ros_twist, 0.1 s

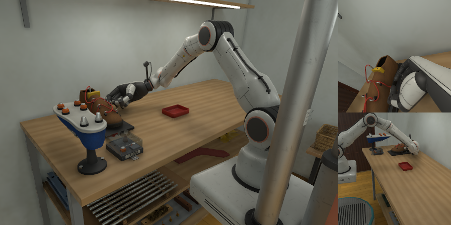R 724 218 64, -33 85 -42, 94 28 -18, 7, tips 24 47 154, 25 88 157, 9 62 106, -14 57 94, -30 55 85. Base. Camera -253 597 445, 75 -55 -37, -58 -82 4

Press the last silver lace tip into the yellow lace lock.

twist: {linear: {x: -0.002, y: 0.014, z: -0.029}, angular: {x: 0.10, y: -0.58, z: -0.20}}
gripper: {position: 0.007}
thumb: {thumb_x: 0.000, thumb_y: 0.000, thumb_z: 0.000}
index: {index_x: 0.000, index_y: 0.000, index_z: 0.000}
middle: {middle_x: 0.000, middle_y: 0.000, middle_z: 0.000}
ring: {ring_x: 0.000, ring_y: 0.000, ring_z: 0.000}
little: {little_x: 0.000, little_y: 0.000, little_z: 0.000}
cmd_vel: {linear: {x: 0.000, y: 0.000}, angular: {z: 0.00}}
